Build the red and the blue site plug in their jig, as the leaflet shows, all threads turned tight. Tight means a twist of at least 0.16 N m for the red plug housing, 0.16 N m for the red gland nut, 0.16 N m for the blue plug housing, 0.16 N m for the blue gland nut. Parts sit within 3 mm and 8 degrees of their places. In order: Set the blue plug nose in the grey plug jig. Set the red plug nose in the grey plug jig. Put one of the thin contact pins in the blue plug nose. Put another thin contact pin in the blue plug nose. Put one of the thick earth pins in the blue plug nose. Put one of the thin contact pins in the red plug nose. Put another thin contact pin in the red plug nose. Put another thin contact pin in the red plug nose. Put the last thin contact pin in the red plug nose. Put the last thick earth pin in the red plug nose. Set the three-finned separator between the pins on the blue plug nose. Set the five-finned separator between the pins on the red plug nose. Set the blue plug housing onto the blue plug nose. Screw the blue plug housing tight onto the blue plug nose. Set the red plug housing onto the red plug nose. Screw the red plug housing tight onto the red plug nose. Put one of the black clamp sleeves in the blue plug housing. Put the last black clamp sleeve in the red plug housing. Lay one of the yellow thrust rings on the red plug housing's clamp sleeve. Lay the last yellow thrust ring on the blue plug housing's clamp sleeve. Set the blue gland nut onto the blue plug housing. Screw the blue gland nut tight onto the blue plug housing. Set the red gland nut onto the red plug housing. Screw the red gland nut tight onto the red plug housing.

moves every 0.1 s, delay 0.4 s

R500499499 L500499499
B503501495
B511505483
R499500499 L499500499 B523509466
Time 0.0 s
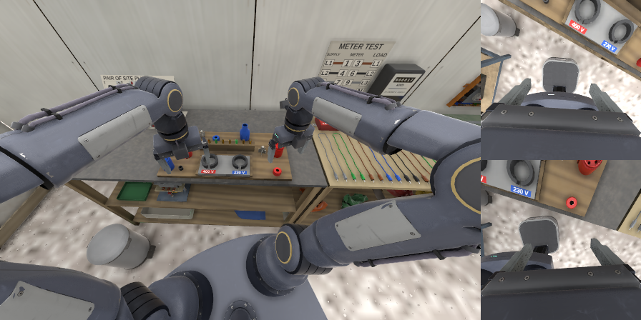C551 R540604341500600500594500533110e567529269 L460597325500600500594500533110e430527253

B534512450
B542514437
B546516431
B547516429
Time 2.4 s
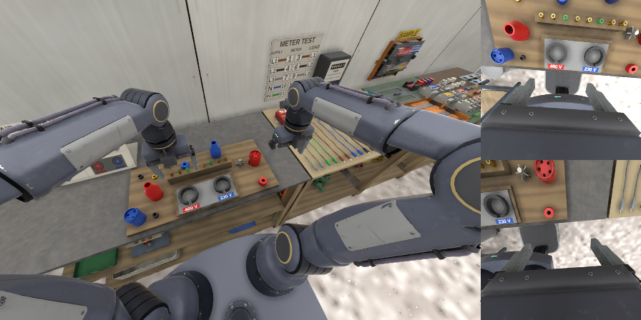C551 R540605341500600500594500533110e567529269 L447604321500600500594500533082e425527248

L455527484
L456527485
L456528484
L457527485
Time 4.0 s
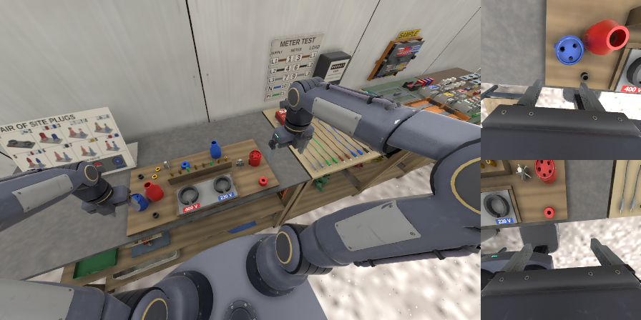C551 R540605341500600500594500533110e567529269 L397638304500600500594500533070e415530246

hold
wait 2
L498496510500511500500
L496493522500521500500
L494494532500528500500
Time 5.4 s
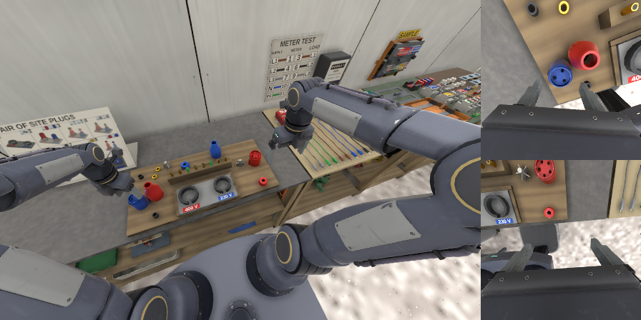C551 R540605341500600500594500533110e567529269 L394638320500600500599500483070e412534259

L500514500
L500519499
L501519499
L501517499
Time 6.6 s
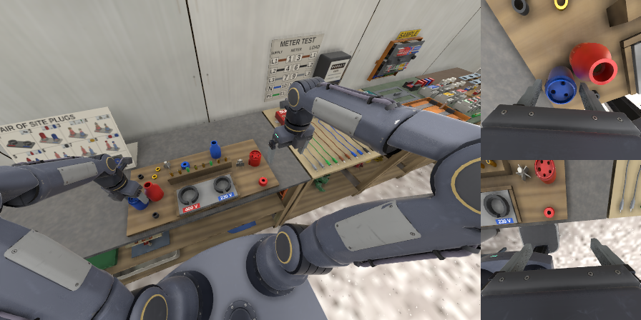C551 R540604341500600500594500533110e567529269 L394650320500600500598500482070e410538265

L500499499
hold
L500499499500500500460
L500499499500500500490
L500499499500500500490
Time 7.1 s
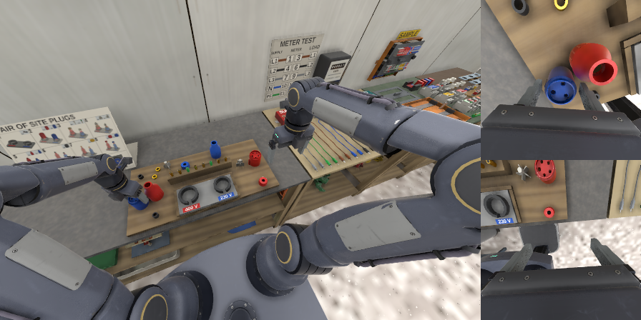C551 R540604341500600500594500533110e567529269 L394650321500600500598500482055e410538265

L500500499500500500490
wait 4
L501487499500496501500
L502473499500492501500
L504459498500487500500
L506454496500484500500
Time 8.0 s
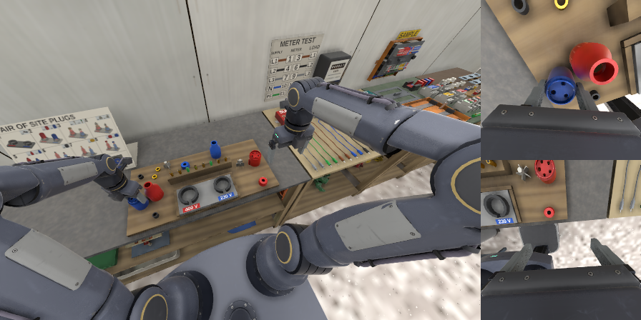C551 R540605341500600500594500533110e567529269 L394650321500600500598500482054e410538265

L509452494500482500500
L512455493500482500500
L517459492500483499500
L521463490500484500500
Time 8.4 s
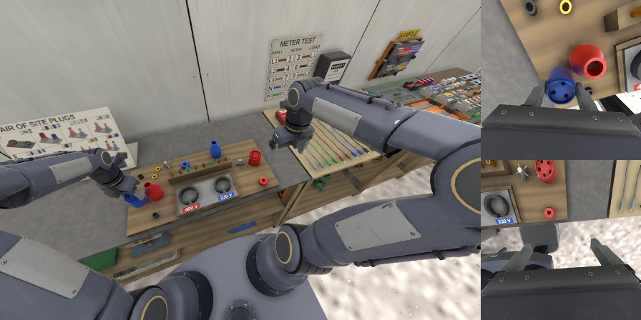C551 R540604341500600500594500533110e567529269 L395638320500600500600500496054e414533257

L526468489500484500500
L529473488500484500500
L534477489500484499500
L537482489500484499500
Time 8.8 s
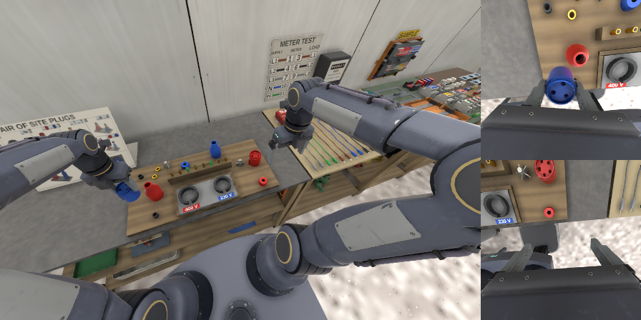C551 R540605341500600500594500533110e567529269 L401620317500600500598500521054e417530246

L542488491500483500500
L545493492499482500500
L546499497500482500500
L548504500500482499500
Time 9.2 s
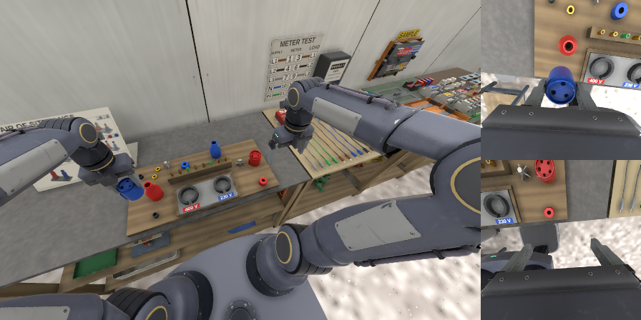C551 R540605341500600500594500533110e567529269 L415609313500600501589500545054e419528237

L549510505500481499500
L548514509500480499500
L547518514500480500500
L545520518501479500500e526499534
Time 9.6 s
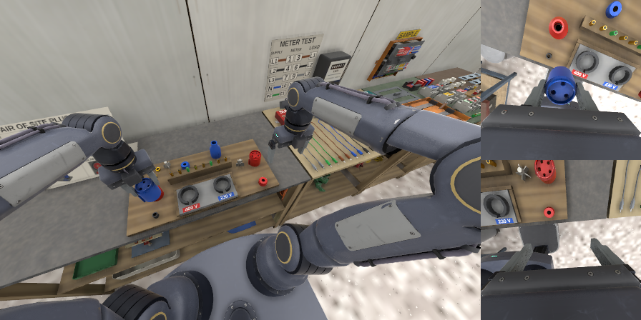C551 R540604341500600500594500533110e567529269 L434608311499600500575501566054e420528237

L543522523501479499500
L540523525501479499500
L537525528500479500500
L535526530500480500500
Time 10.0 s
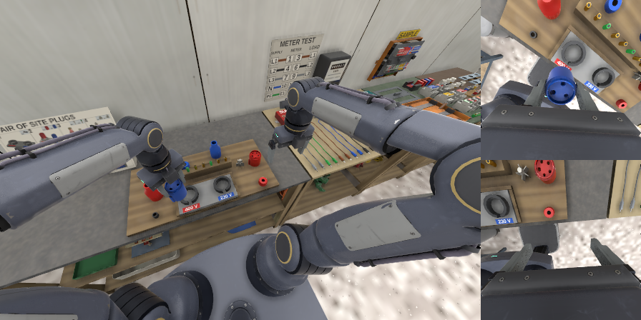C551 R540604341500600500594500533110e567529269 L451614316499600499556501583054e428527250

L533528532501480499500
L529527532501480499500
L520523525501484500500
L514518518501488500500
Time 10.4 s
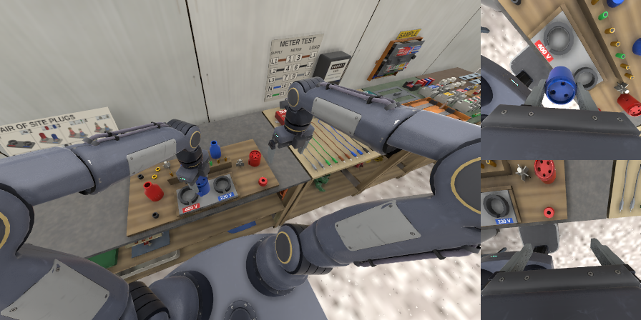C551 R540605341500600500594500533110e567529269 L468624327499600499530501595054e441530266

L507510509501493500500
hold
hold
hold
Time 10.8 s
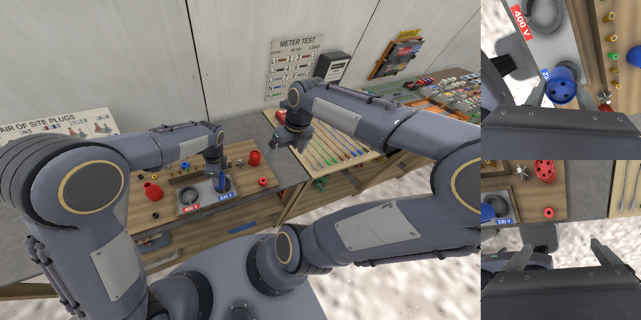C551 R540605341500600500594500533110e567529269 L479635338499600499505501600054e452536278

hold
hold
L498499499
L498499498
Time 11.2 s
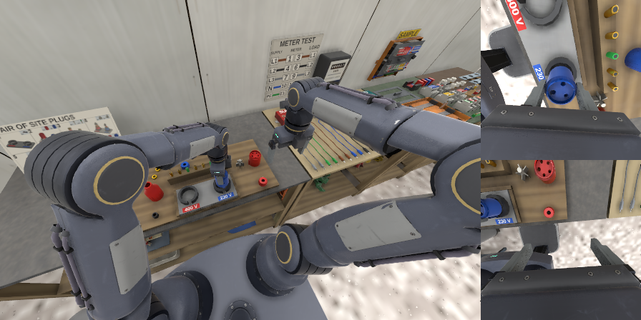C551 R540605341500600500594500533110e567529269 L480637340500600500501500600054e453537279

L498499498
hold
hold
L499503499500499500500
L499506499
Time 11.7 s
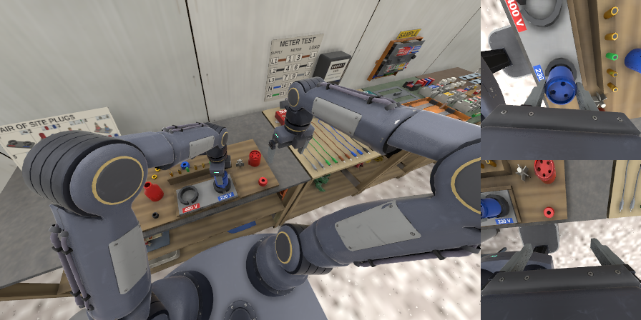C551 R540605341500600500594500533110e567529269 L479637340500600500501500600054e453537279

L499507499500499500500
L499505499
L500504499
L500503499
hold
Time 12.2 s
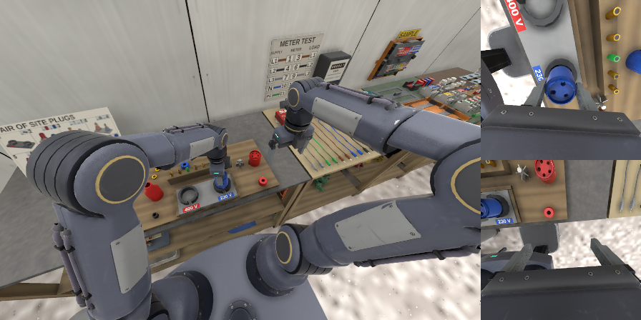C551 R540605341500600500594500533110e567529269 L479639340499600500500500600054e454538280

hold
hold
L499503499
L499506499
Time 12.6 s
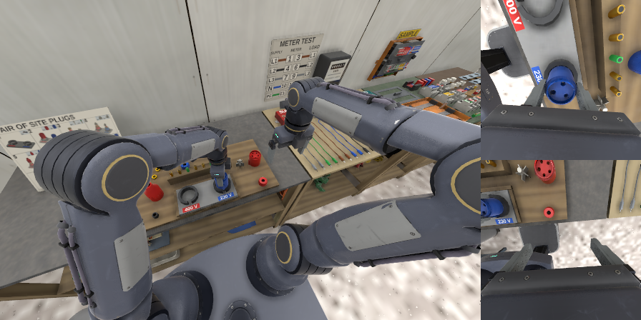C551 R540605341500600500594500533110e567529269 L479641340499600500499500600054e454538280

L499508498
L500507498
L500506499
L499505499
L499503499
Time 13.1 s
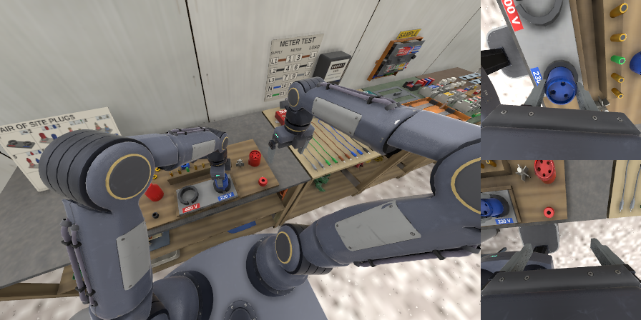C551 R540605341500600500594500533110e567529269 L479643340499600500499500600054e454539281

hold
L500500499
hold
hold
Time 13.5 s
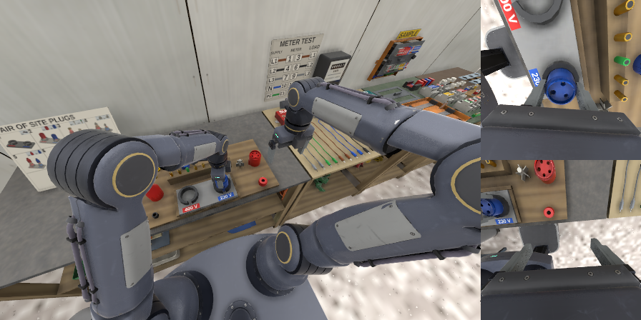C551 R540605341500600500594500533110e567529269 L479645340499600500499500600054e455540282

L500500499500500499510
L500500499500500499509
hold
hold
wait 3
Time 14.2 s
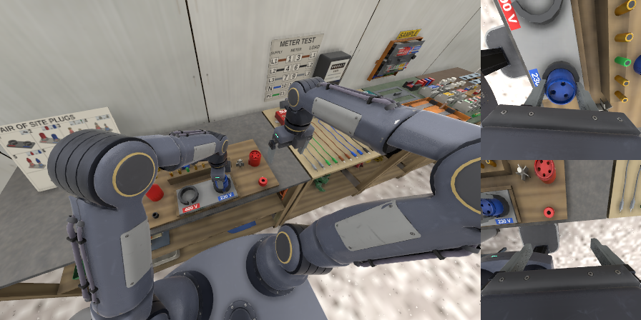C551 R540605341500600500594500533110e567529269 L479645340500600500499500600055e455540282

hold
R499499499500500500464 L499488498
R498500500 L498477498
R494506507 L497473497501502500500
R489513516 L493476496500504500500
R484520526 L483478492500509500500
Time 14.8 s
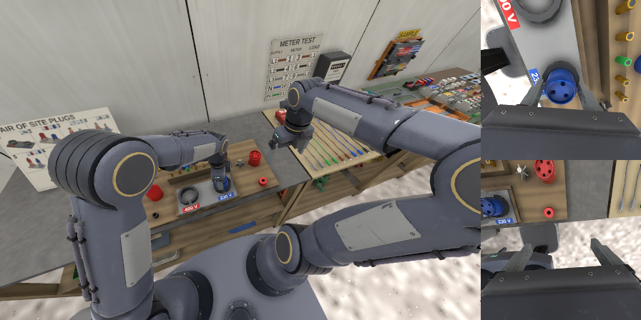C551 R540605341500600500594500533110e567529269 L479645340500600500499500600063e454539282

R480525531 L472478486500513500500
R478528533 L463478480500515500500
R477530534 L457478478500517500500
R477531535 L454480477500518500500
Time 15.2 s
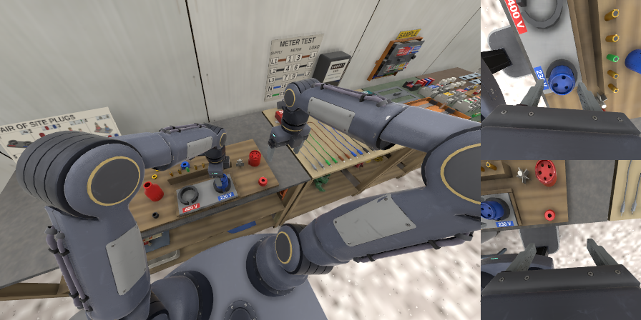C551 R537608346500600500594500533082e566529279 L477635339500600500504500600063e450535276

R478532534 L454481477500518501500
R479531532 L455483477500518501500
R481530530 L455483477499518500500
R486527523 L453484476499518500500
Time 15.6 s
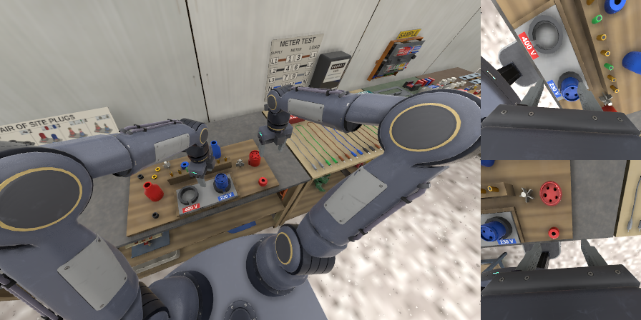C551 R528621360500600499594500533074e563534300 L462626332500600501526499597063e437530265

R490520515 L454485477500518501500
R496510507 L454485476500518501500
R499503501501499500500 L455485476500518500500
L454486476500518500500
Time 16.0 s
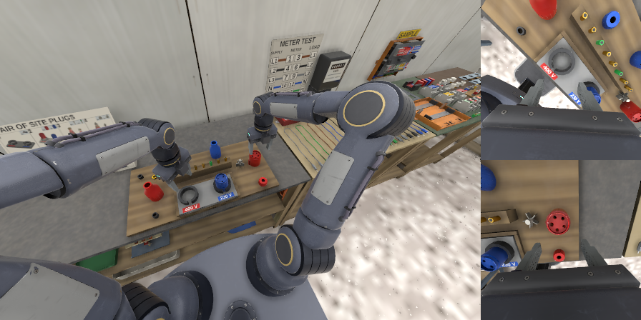C551 R520634373500600499594500533074e558541316 L443619323501600500550500587063e426528251

L454487477500518501500
R500499499 L454487478499518501500
L454487477499518501500
L454487477500518500500
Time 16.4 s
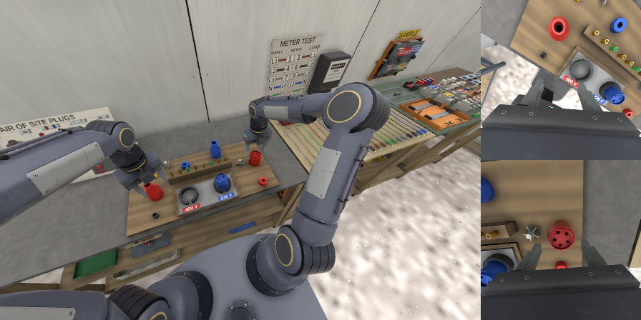C551 R518638376500600500594500534074e557543319 L424613313501600501571499571063e419528237

L456488478500517500500
L464491482500514500500
L475494487500510501500
L486496492500506501500
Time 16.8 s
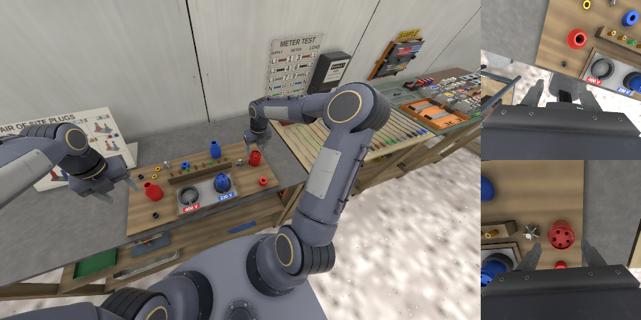C551 R518638376500600500594500534074e557543319 L405608304500600500586500551063e417529228

hold
hold
hold
hold
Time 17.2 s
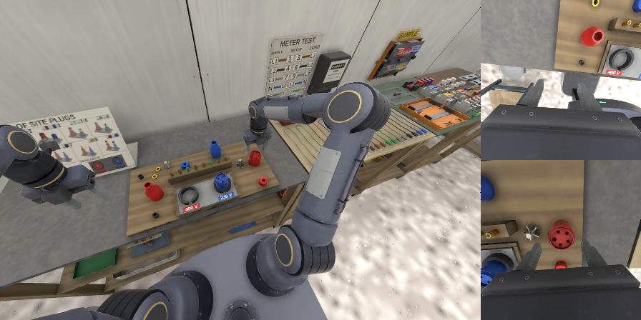C551 R518638376500600500594500534074e558543319 L392605298500600500594500534063e417529225

L501500499
L502500500
R501498498 L502500500
hold
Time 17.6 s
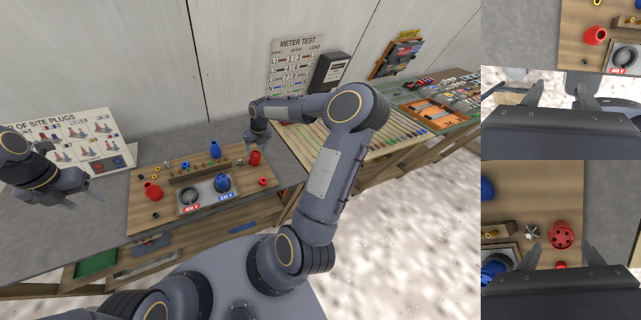C551 R518638376500600500594500534074e557543319 L391605298500600500594500534063e417529225

hold
hold
R500505500500511500500
R500510501500521500500
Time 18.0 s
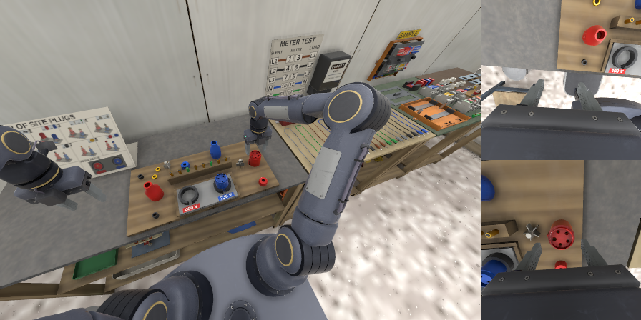C551 R519638376500600500594500534074e558543318 L391605298500600500594500534063e417529226

R500516501500520500500
R501519501501513500500
R501520500501506500500
R501519499
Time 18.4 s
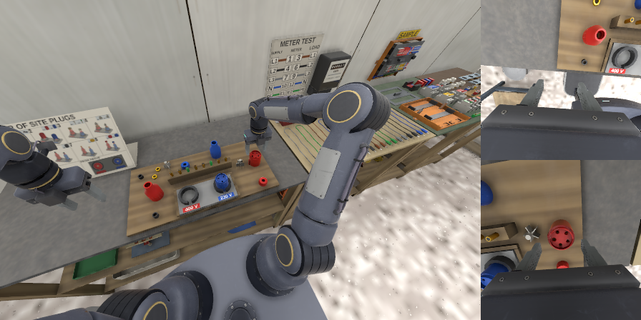C551 R518640376500600500598500520074e556543319 L391605298500600500594500534063e417529226

R500513499
R500507499500500500460
R501502499500500500460
R501500499500500500460
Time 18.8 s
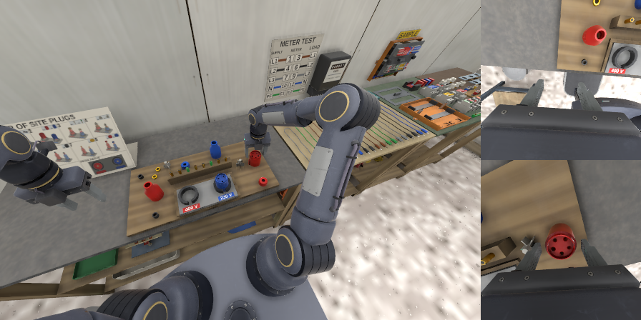C551 R519649377500600500600500508074e555545322 L391605298500600500594500534063e417529226

R500499499500500500460
R500499499500500500490
R500499500500500500490
R501499500500500500490
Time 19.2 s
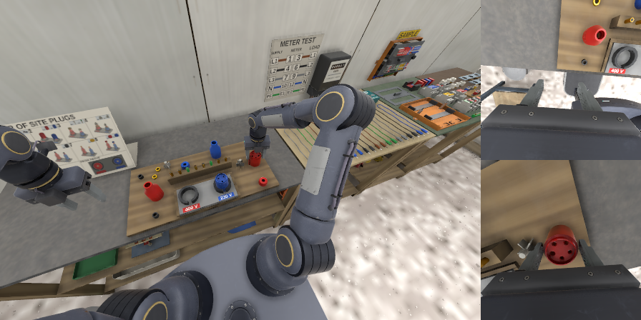C551 R519650377500600500600500508058e555546323 L391605298500600500594500534063e417529226

hold
hold
hold
hold
hold
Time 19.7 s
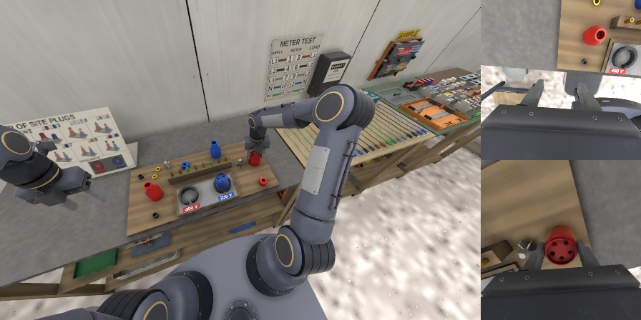C551 R519650377500600500600500508058e555546324 L391605298500600500594500534063e417529225

R498487498500496500500
R496474496500492500500
R489465491501487501500
R481465486500484500500
R473467480500481500500e499492489
R465468476500479500500
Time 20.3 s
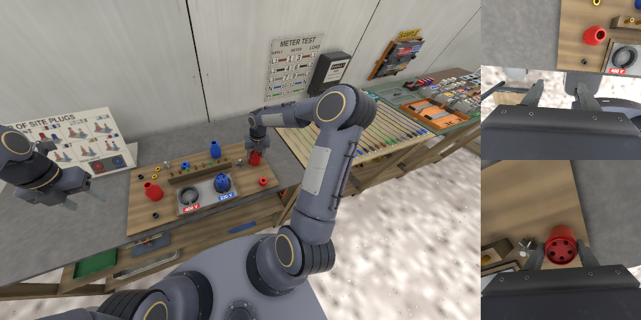C551 R518645376500600500599500514058e555545321 L391605298500600500594500534063e417529225

R461473472500478500500
R457477470500477500500
R456482469500477500500
R457485470499478500500
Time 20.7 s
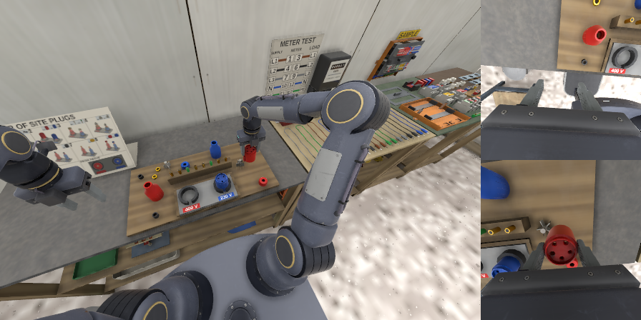C551 R508632369500600501592500538058e555540316 L391605298500600500594500534063e417529226

R456488469499478500500
R454491468500478500500
R454494468500478500500
R455497469500478500500
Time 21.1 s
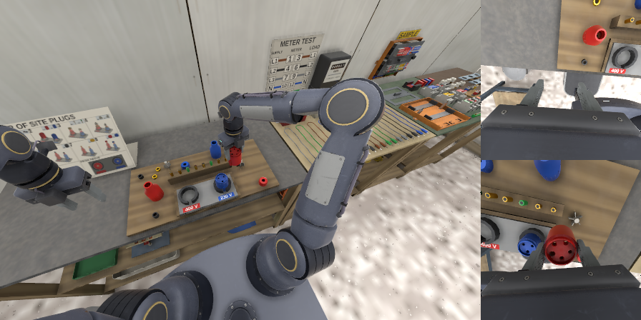C551 R490624357500600500575500566058e550538315 L391605298500600500594500534063e417529226

R454501468500477501500
R456505469500478501500e470510512
R457510469500478501500
R460514472500479500500
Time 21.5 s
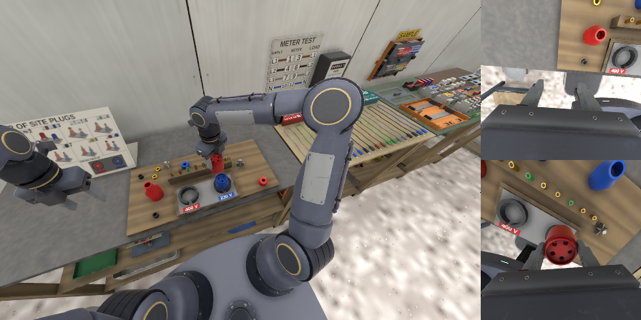C551 R470621345501600500550499586058e540539317 L391605298500600500594500534063e417529226

R468520477500481500500
R475524482500483500500
R485525489500487501500
R493523494500490501500
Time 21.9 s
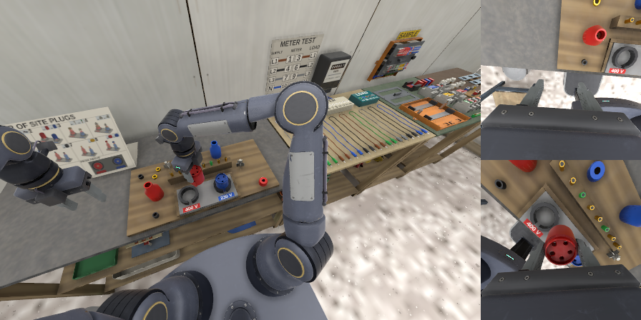C551 R451626331501600500518500598058e527544321 L392605298500600500594500534063e417529226

R498515497500494501500 L502499499
hold
hold
R502499499500500500500
